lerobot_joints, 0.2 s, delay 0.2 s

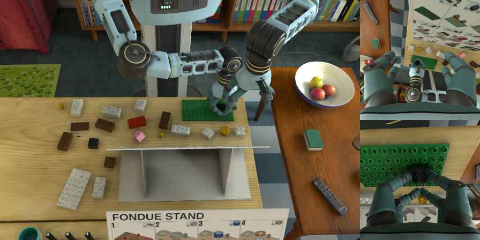R joints 71 -4 -97 86 60 -86 17, 382 105 29, 19 -4 -98, 22 98 0, 25, tips 18 -20 130, 19 21 130, -19 5 125, -19 -5 125. L joints 103 22 -87 74 -80 101 -37, 531 92 284, 0 0 -100, 0 -100 0, 96, tips 19 55 131, 19 -56 132, -19 -56 132, -19 56 132. Torso joints 655. Base. Camera 1024 -238 1001, -54 16 -83, 23 97 4
{"right_j1.pos": 70.6, "right_j2.pos": -4.2, "right_j3.pos": -97.2, "right_j4.pos": 86.2, "right_j5.pos": 59.8, "right_j6.pos": -86.3, "right_j7.pos": 16.6, "right_grip.pos": 22, "right_thumb_x.pos": 18.4, "right_thumb_y.pos": -20.0, "right_thumb_z.pos": 129.8, "right_index_x.pos": 18.6, "right_index_y.pos": 20.8, "right_index_z.pos": 130.3, "right_middle_x.pos": -18.6, "right_middle_y.pos": 5.0, "right_middle_z.pos": 125.3, "right_ring_x.pos": -18.6, "right_ring_y.pos": -5.0, "right_ring_z.pos": 125.3, "left_j1.pos": 103.1, "left_j2.pos": 22.1, "left_j3.pos": -87.2, "left_j4.pos": 73.8, "left_j5.pos": -80.4, "left_j6.pos": 100.7, "left_j7.pos": -37.0, "left_grip.pos": 86, "left_thumb_x.pos": 18.6, "left_thumb_y.pos": 55.5, "left_thumb_z.pos": 131.4, "left_index_x.pos": 18.6, "left_index_y.pos": -56.4, "left_index_z.pos": 131.5, "left_middle_x.pos": -18.6, "left_middle_y.pos": -56.4, "left_middle_z.pos": 131.5, "left_ring_x.pos": -18.6, "left_ring_y.pos": 56.4, "left_ring_z.pos": 131.5, "t1.pos": 655.1, "forward.pos": 0.0, "left.pos": 0.0, "turn_left.pos": 0.0}

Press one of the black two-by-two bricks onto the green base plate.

{"right_j1.pos": 72.7, "right_j2.pos": -2.8, "right_j3.pos": -96.1, "right_j4.pos": 89.4, "right_j5.pos": 61.3, "right_j6.pos": -88.5, "right_j7.pos": 18.1, "right_grip.pos": 33, "right_thumb_x.pos": 18.4, "right_thumb_y.pos": -28.0, "right_thumb_z.pos": 129.9, "right_index_x.pos": 18.6, "right_index_y.pos": 28.2, "right_index_z.pos": 130.3, "right_middle_x.pos": -18.6, "right_middle_y.pos": 16.0, "right_middle_z.pos": 127.4, "right_ring_x.pos": -18.6, "right_ring_y.pos": -16.0, "right_ring_z.pos": 127.4, "left_j1.pos": 95.0, "left_j2.pos": 30.9, "left_j3.pos": -90.6, "left_j4.pos": 81.0, "left_j5.pos": -83.2, "left_j6.pos": 95.1, "left_j7.pos": -39.7, "left_grip.pos": 59, "left_thumb_x.pos": 18.6, "left_thumb_y.pos": 38.4, "left_thumb_z.pos": 131.1, "left_index_x.pos": 18.6, "left_index_y.pos": -39.9, "left_index_z.pos": 131.3, "left_middle_x.pos": -18.6, "left_middle_y.pos": -39.9, "left_middle_z.pos": 131.3, "left_ring_x.pos": -18.6, "left_ring_y.pos": 39.9, "left_ring_z.pos": 131.2, "t1.pos": 655.9, "forward.pos": 0.0, "left.pos": 0.0, "turn_left.pos": 0.0}
